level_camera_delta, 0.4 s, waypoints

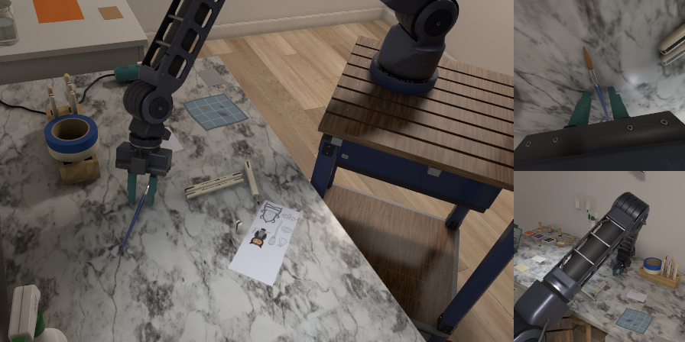R -172 800 725, -5 93 -36, 99 0 -13, 32. Camera 1565, 8 69 72, 99 -11 0

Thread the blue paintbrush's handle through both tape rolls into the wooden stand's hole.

R500500500500500500468
